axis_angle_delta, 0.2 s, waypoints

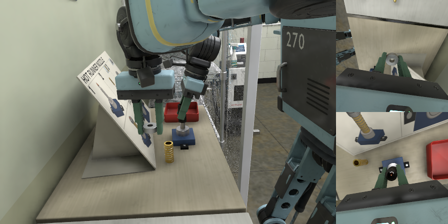R 404 -61 93, 34 0 -94, 0 -100 0, 25. L 484 149 152, 0 0 -100, 99 -13 0, 30. Base. Camera 440 609 375, 1 -93 -38, -100 2 -6

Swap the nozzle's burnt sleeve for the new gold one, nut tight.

right position: -0.1 0.0 3.7; rotation: 0.19 -0.74 -0.64 0.1; gripper: 0.0
left position: 0.0 0.0 0.0; gripper: 0.0
base: 0.0 0.0 0.0
